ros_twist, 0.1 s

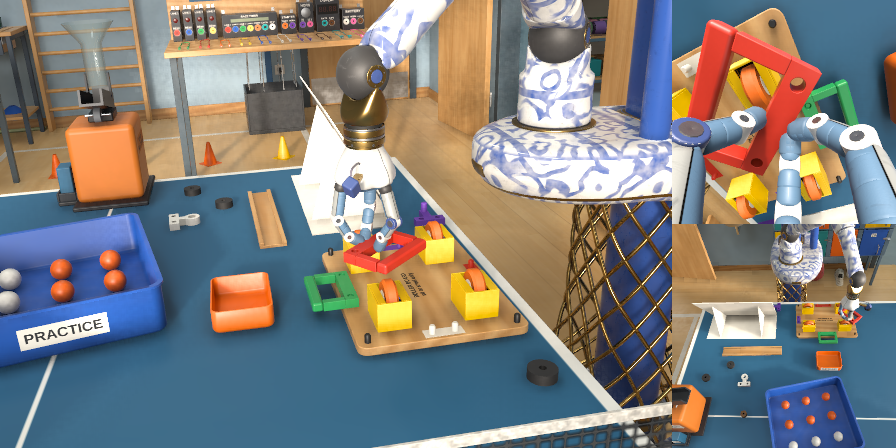R 500 308 151, 1 -1 -100, 60 -80 1, 12, tips 0 -24 146, 8 7 143, -2 8 145. Base. Camera 678 1259 566, -13 -92 -37, -99 16 -5

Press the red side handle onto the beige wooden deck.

twist: {linear: {x: 0.000, y: 0.000, z: 0.000}, angular: {x: 0.00, y: 0.00, z: 0.00}}
gripper: {position: 0.034}
thumb: {thumb_x: 0.000, thumb_y: 0.000, thumb_z: 0.000}
index: {index_x: 0.000, index_y: 0.000, index_z: 0.000}
middle: {middle_x: 0.000, middle_y: 0.000, middle_z: 0.000}
cmd_vel: {linear: {x: -0.211, y: 0.078}, angular: {z: 0.01}}
